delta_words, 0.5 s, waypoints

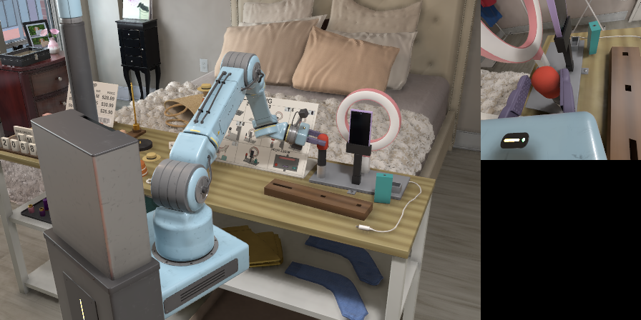R 254 677 1593, 95 23 -20, -21 1 -98, 50. Base. Camera 827, -1 42 91, 100 2 0

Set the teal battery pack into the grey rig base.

R left 50 up 30 near 10 tipaway 7 cw 6 tipleft 5 open 4 B500500500
